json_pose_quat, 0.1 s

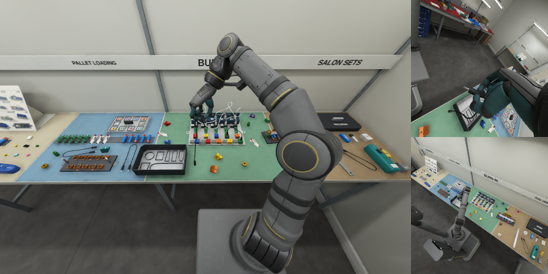R 373 171 391, -8 -4 -100, -42 91 0, 2, tips 15 28 91, 15 47 92, 6 38 52. Base. Head 0 48. Camera 18 159 698, 67 0 -74, 0 -100 0
{"arm": {"position": [0.373, 0.171, 0.391], "rotation": [0.044, 0.214, -0.976, 0.010], "gripper": 0.002, "thumb": [0.015, 0.028, 0.091], "index": [0.015, 0.047, 0.092], "middle": [0.006, 0.038, 0.052]}, "base": [0.000, 0.000, 0.000], "head": [0.000, 0.839]}

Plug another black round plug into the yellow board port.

{"arm": {"position": [0.378, 0.172, 0.353], "gripper": 0.000, "thumb": [0.016, 0.034, 0.088], "index": [0.017, 0.040, 0.088]}}
